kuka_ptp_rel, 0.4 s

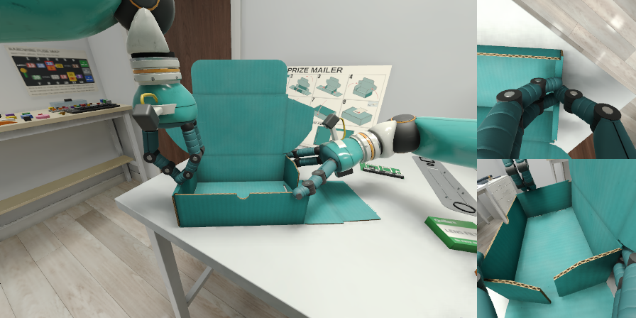R joints 46 45 -41 70 129 -64 12, 508 -116 58, 2 93 -36, 98 -9 -17, 126, tips 0 -93 134, 12 78 145, -12 73 147. L joints 75 40 -60 93 78 -93 -25, 466 84 89, 0 -4 -100, 2 100 -4, 0, tips 0 5 144, 12 -1 144, -12 -5 146. Torso joints 485. Base. Head -3 27. Camera 199 -5 252, 89 -5 -45, -5 -100 0

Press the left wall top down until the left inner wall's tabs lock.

R: PTP_REL {A1 -2.22, A2 1.07, A3 0.73, A4 3.72, A5 -0.63, A6 3.82, A7 1.03}
L: PTP_REL {A1 -0.36, A2 -0.58, A3 -0.52, A4 -0.84, A5 -0.67, A6 0.39, A7 -0.45}
L: GRIP(0.4)
L: SET_thumb({thumb_x 0.0, thumb_y -1.6, thumb_z -0.9})
L: SET_index({index_x 0.0, index_y 1.9, index_z -0.4})
L: SET_middle({middle_x 0.0, middle_y 1.6, middle_z -1.0})
